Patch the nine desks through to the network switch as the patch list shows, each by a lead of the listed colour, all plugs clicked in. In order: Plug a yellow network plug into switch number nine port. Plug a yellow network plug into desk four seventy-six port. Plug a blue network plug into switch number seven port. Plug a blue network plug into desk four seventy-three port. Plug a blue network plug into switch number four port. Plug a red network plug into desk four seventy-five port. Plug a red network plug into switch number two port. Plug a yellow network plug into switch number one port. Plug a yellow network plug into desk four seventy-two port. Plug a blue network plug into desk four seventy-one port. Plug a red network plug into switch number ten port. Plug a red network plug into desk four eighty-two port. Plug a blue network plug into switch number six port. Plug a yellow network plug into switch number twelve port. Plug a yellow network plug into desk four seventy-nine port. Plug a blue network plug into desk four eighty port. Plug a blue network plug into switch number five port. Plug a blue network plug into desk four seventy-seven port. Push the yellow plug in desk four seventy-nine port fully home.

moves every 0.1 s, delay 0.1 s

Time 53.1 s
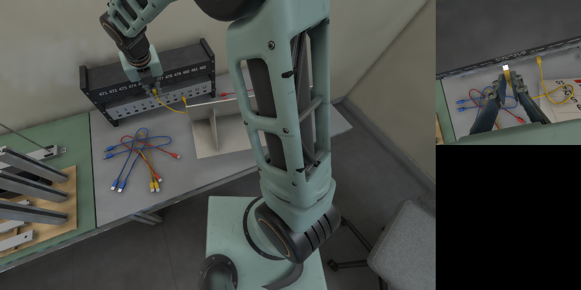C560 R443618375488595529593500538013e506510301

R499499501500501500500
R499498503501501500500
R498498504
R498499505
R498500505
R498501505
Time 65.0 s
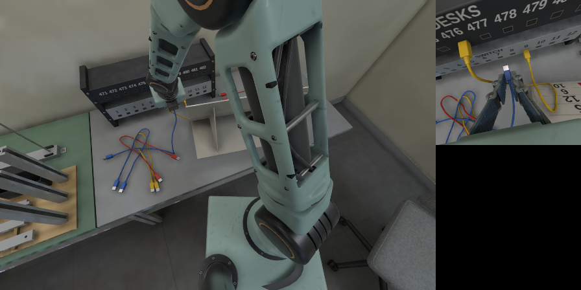C560 R455639374483589543593500537013e503510298

R492512508
R492509506
R495505503
hold
hold
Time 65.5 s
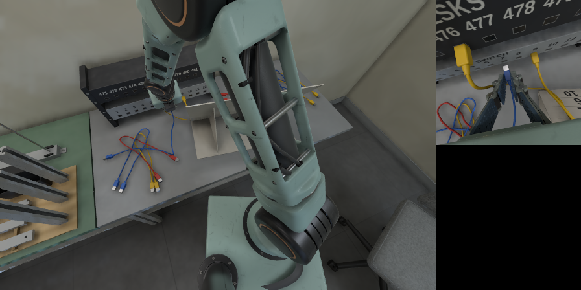C560 R451643378483589543593500537013e498515303

hold
hold
hold
hold
hold
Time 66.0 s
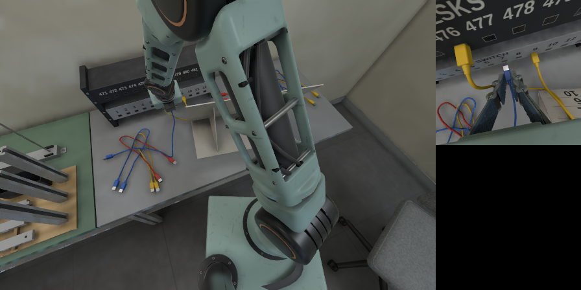C560 R451643377483589543593500537013e498514302

hold
hold
hold
hold
hold
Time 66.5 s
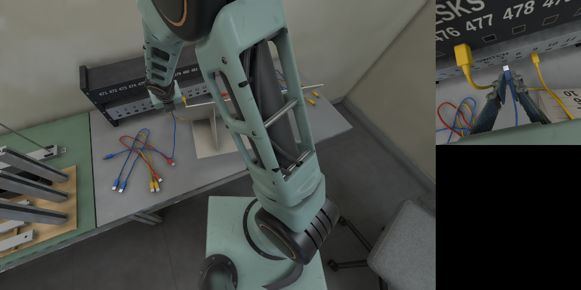C560 R451643377483589543593500537013e498514302

hold
hold
hold
hold
R500500501
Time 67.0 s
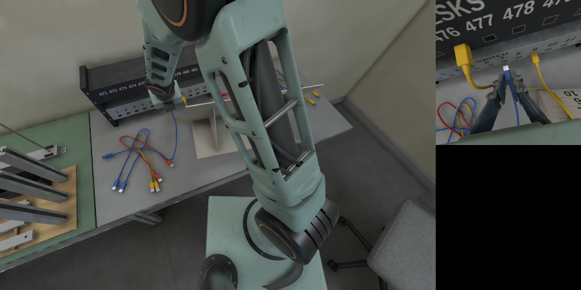C560 R451643377483589543593500537013e498515302

R499500503501500501500
R498499505502500501500
R498500505
R498500505
R498500506
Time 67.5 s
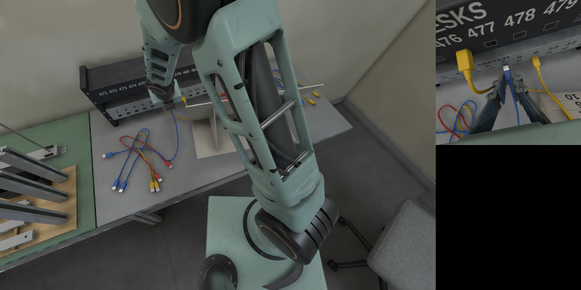C560 R450643380483588544593500537013e497515302

R498500505
R498501505
R497501507
R497500508501500500500
R497500508501500501500
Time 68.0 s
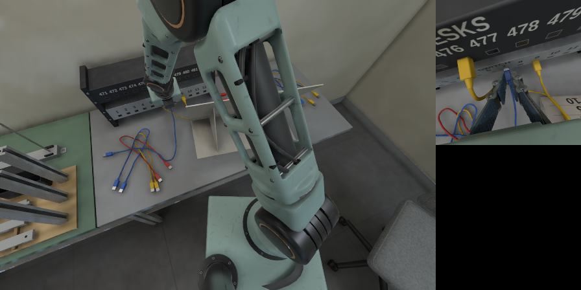C560 R449643382483588544593500537013e497516305

R496500509502500501500
R495500511
R495500512503500501500
R496499511503500502500
R495499513
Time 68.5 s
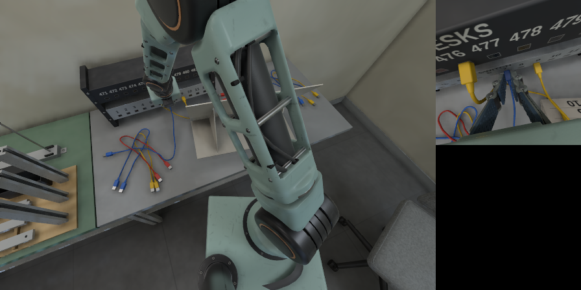C560 R449643383483587545593499537013e496517305

R494499515503500502500
R499502501500500500500
hold
hold
hold
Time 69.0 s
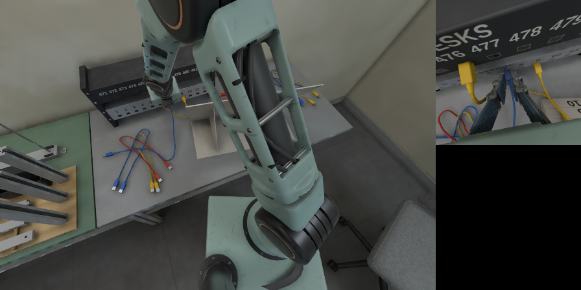C560 R449643383483588545593499537013e496516305

hold
hold
R500501500
hold
hold
hold
R500500500
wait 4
R500500500500500500510
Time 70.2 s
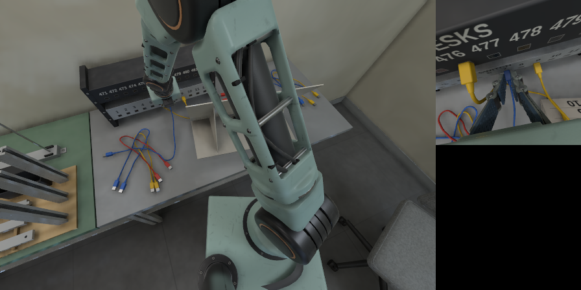C560 R449643383483588545593499537013e496516305

R500500500500500500509
hold
hold
R501497498
R503490494
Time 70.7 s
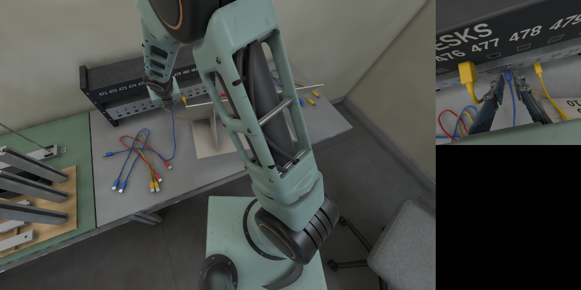C560 R449643383483588545593499537022e496516305

R505480488
R507473483
R510467481
R514464480499500500500
R515463479498499499500
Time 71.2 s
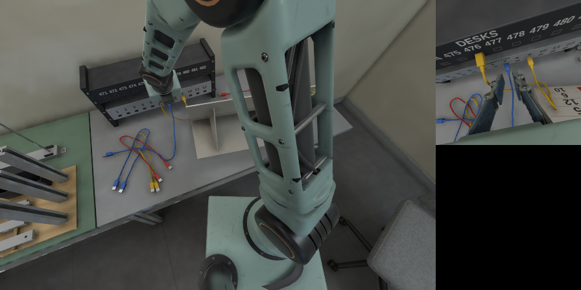C560 R453629374482588545593499537022e505508296

R512464479498497499500
R504473479498494499500
R491488479498488499500
R479501480498483499500
R472511482498480498500
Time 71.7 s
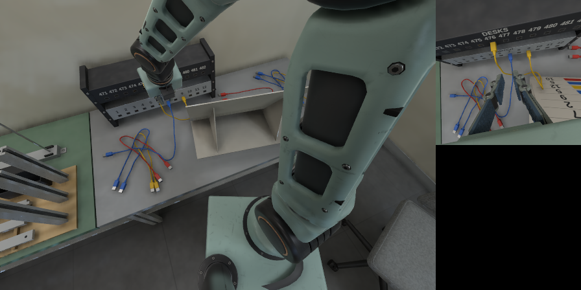C560 R454616363478589540587500550022e519501285

R468516482498479498500
R467517483498479499500
R467516483498479499500
R467517483498479499500
R467517483498479499500
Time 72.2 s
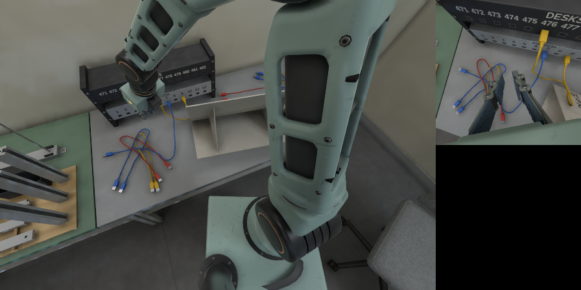C560 R436624353468591526561499579022e515505295

R467516483499479499500
R467516483499479498500
R467517483499479498500
R467517483499479499500
R467516483500479499500
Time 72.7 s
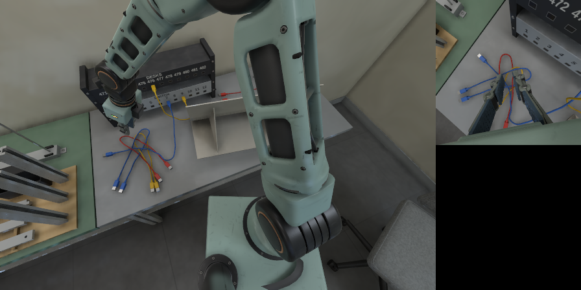C560 R418634344465593509525500597022e508514309

R467516483500479498500
R466517482500479498500
R468516484500480499500
R472514486500483499500
R478511489500486499500
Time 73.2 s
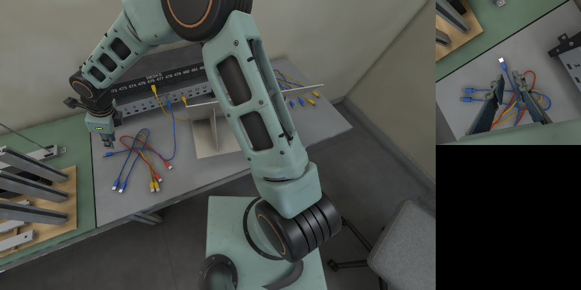C560 R400642335467594495486500599022e497528321

R486507492500491500500
R492503496500495500500
R497501498
hold
hold
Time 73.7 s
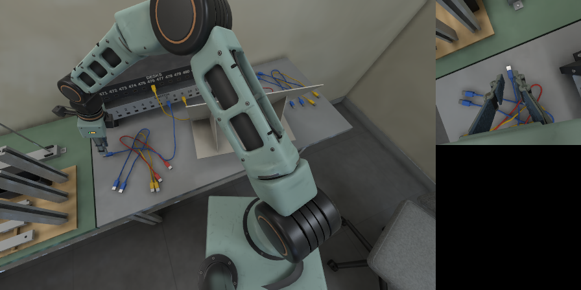C560 R395645332469595491474500596022e491535323

hold
hold
R497501500501500496500
R495503500503500491500
R493506498503501487500
R493507499503501484500
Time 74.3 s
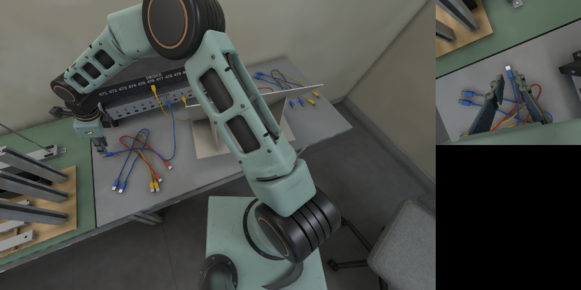C560 R394645332475597493474500596022e487537321

R492507500504500484500
R493508499504500485500
R497510499503501489500
R501512500502500494500
R504513501
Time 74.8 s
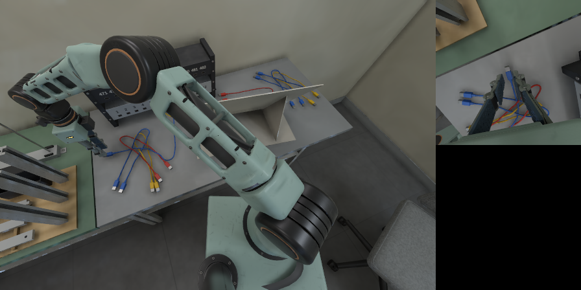C560 R391650332502600498475502597022e470549314

R505514501
R505513501
R503510501
R502505501
hold
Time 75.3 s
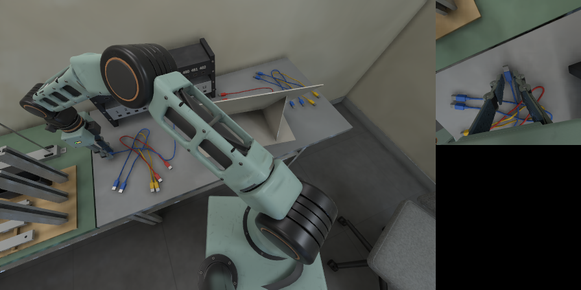C560 R393656332504600499475501597022e469552314

hold
R499500500500500500478
hold
R500500499
hold
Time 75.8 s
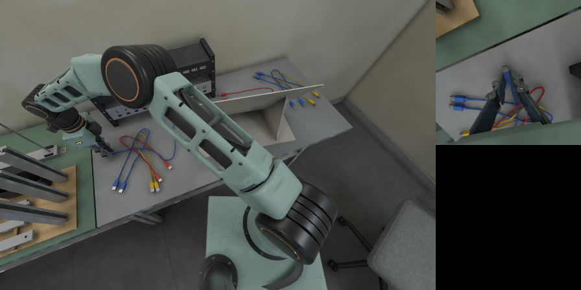C560 R393657332503600499475501597014e469552314

hold
hold
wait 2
R497491500500501500500
R495481501500502500500
R499474504500508500500
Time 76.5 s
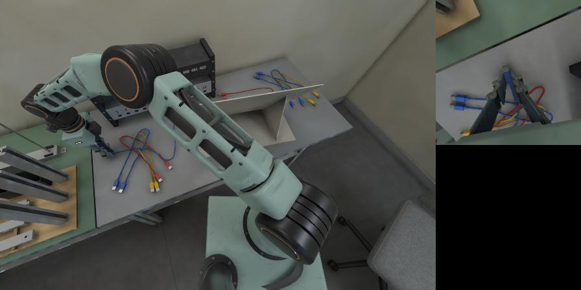C560 R392655332503600499475501597013e469551314

R505473510500514500500
R512475516500520500500
R516478520500525501500
R518480521500526501500
R519480522500526500500
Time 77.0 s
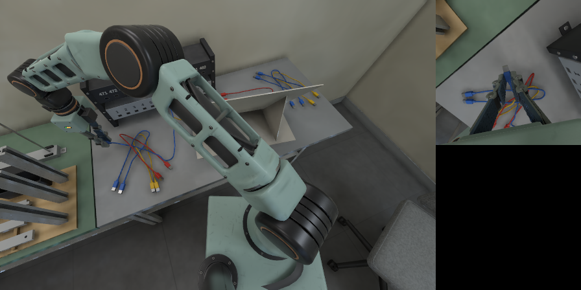C560 R396642338502600499505501600013e474543314

R518480521500526499500
R518480520500526500500
R518480520500525500500
R519479521501525500500
R519479521501526500500
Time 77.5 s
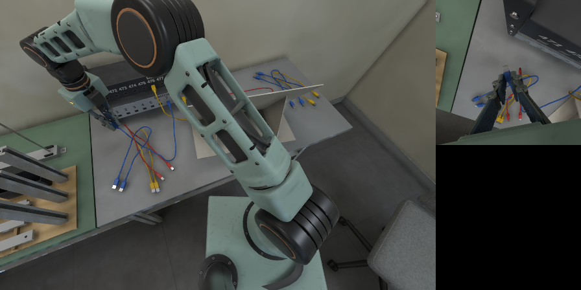C560 R406631350501600499552501585013e481535315

R519480521500526500500
R518481521500525499500
R516481520501524499500
R513485517501520500500
R509491516500515500500
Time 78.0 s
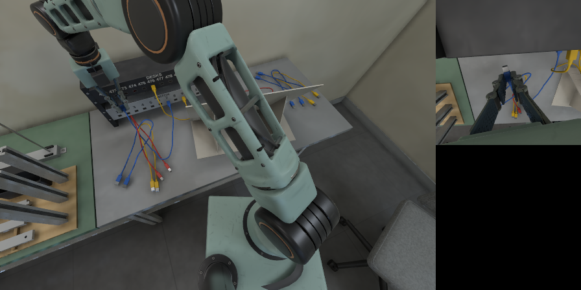C560 R416620361501600500586500551013e487529314

R504498514500509500500
R500503510
R499503505501501500500
hold
R499500500500500500500
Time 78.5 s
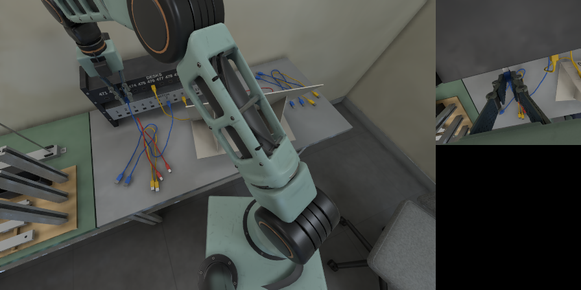C560 R418619367500600500593500537013e487531316

hold
R500500500
hold
hold
R500499502
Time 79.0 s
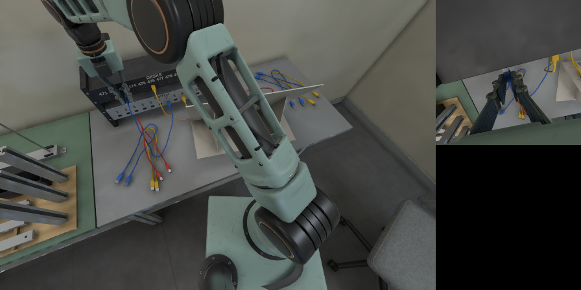C560 R418619367500600500593500537013e487531316

R499498503
R499498504
R498499505
R498500505
R498500505
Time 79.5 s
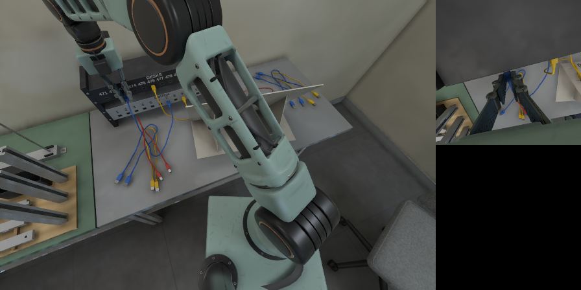C560 R418618369500600500593500537013e486532317

R498500506501500500500
R497500507
R497500508502500501500
R497500508
R496499509502500501500
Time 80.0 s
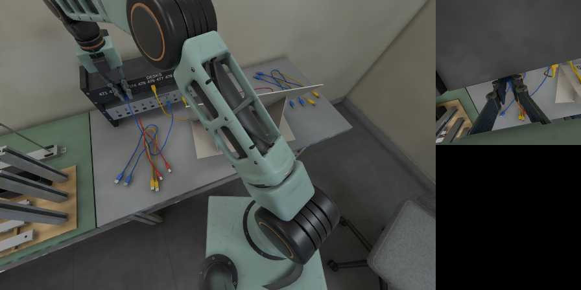C560 R417618371501600500593499537013e485535318

R496499511503500501500
R495499512
R496498511503500502500
R495498513
R494498514504500503500
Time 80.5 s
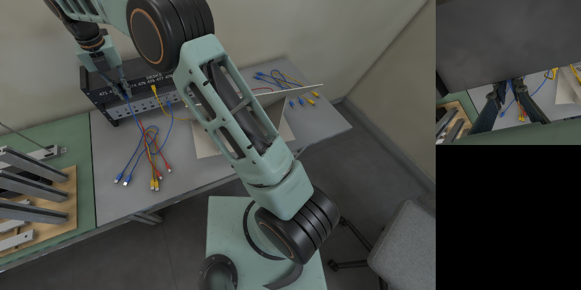C560 R416618373501600501593499538013e483537319

R499502502500500500500
hold
hold
hold
hold
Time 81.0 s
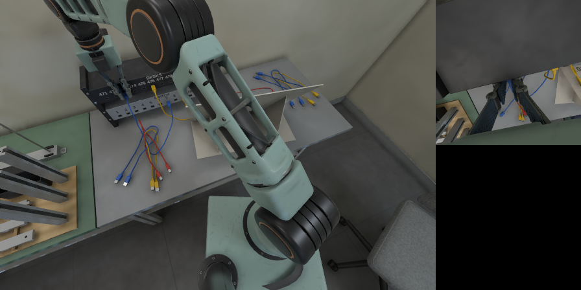C560 R416618372501600500593499538013e483537319

hold
R500501501500500500500
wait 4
R500500500
hold
hold
hold
R500500500500500500510
R500500500500500500509
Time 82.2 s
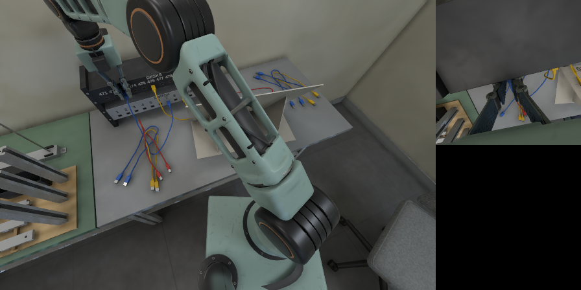C560 R416618372501600500593499538013e484536318

hold
hold
R500498499
R501490497
R502480493
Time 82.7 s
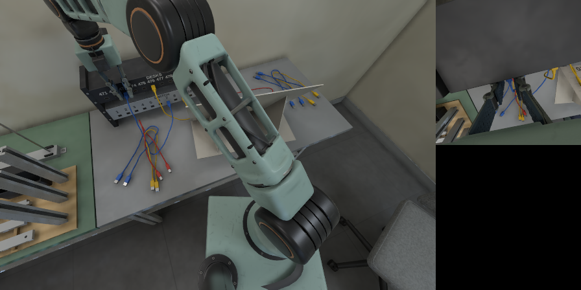C560 R416617372501600500593499538022e484536318

R504471490500499500500
R505470487501496500500
R504480483502489501500
R502494480503482502500
R501504478504476502500
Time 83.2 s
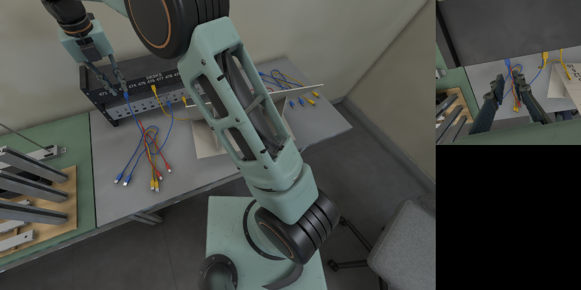C560 R418605365500600503587499548022e488527313

R501508477504472503500
R501510476504470504500
R501510477503470505500
R501511476502470505500
R501511477502471505500
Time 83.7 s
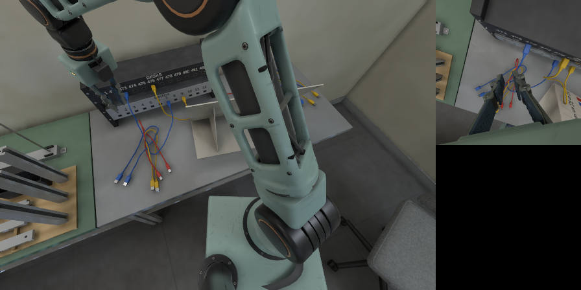C560 R419610352489599507550499587022e498516306

R501511477502471505500
R502512478501471505500
R502514478500471506500
R501515478499471506500
R501516477499471505500
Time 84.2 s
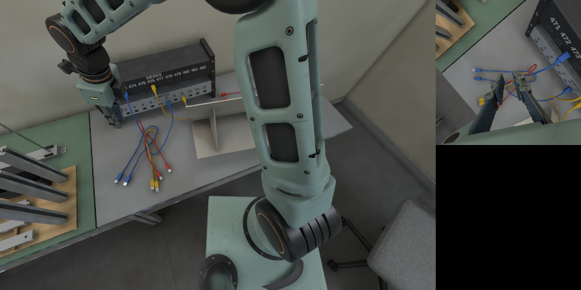C560 R420617340477597500497499600022e507512306

R500518477498472505500
R500519478498473505500
R501520479497473505500
R500521478497473505500
R500521478497473504500
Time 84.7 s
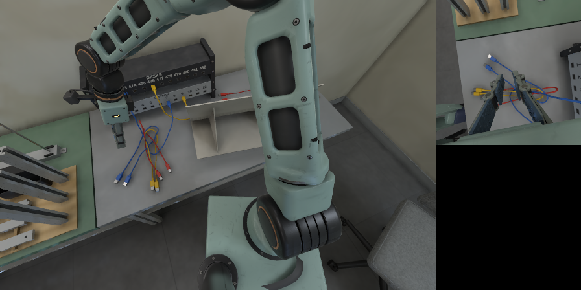C560 R420627327472594483447500585022e512517316

R499522477496473504500
R499522478496473504500
R499521478495473503500
R499520478495474502500
R499519481496477502500
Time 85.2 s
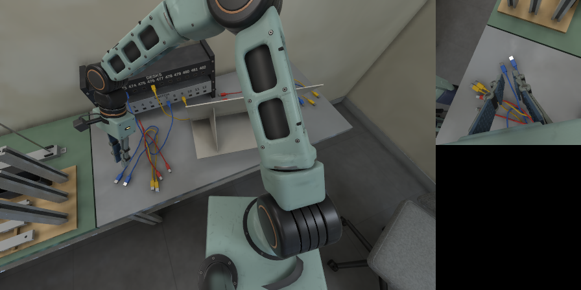C560 R419639315480590462412500547022e510531330

R499515484497482501500
R499510489498488501500
R499506494498493501500
R500502498499497500500
hold
